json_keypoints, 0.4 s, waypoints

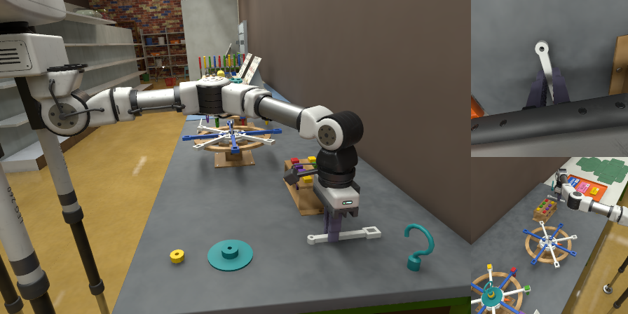R 780 -321 17, 0 1 -100, 11 99 1, 11. Base. Camera 497 -791 402, 18 92 -36, 98 -21 -6
{"arm": {"points": [780.4, -322.1, 136.8, 778.6, -336.3, 16.6, 782.1, -305.7, 16.9]}, "base": [0.0, 0.0, 0.000]}

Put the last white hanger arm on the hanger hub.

{"arm": {"points": [774.7, -259.3, 233.3, 776.1, -269.1, 113.3, 776.7, -249.1, 113.3]}}
